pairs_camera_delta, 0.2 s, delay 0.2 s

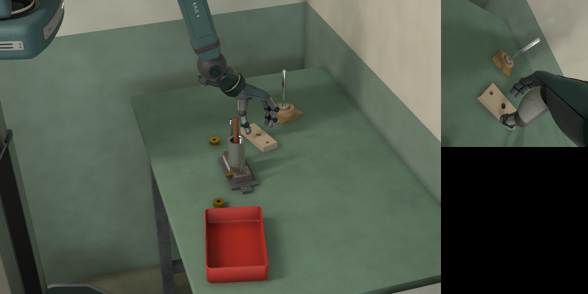R 102 -58 1961, 16 91 39, 86 -32 39, 49, tips 15 15 125, 24 79 125, 6 79 126. Base. Camera 1090, -4 -83 -55

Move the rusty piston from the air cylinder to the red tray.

position x=-17 y=-56 z=-78 rotation rx=+5.1 ry=+7.3 rz=+5.5 grip=-12 thumb thumb_x=+1 thumb_y=+6 thumb_z=-1 index index_x=+0 index_y=-6 index_z=+0 middle middle_x=+0 middle_y=-6 middle_z=+0 | base forward=+0 left=+0 turn_left=+0.0
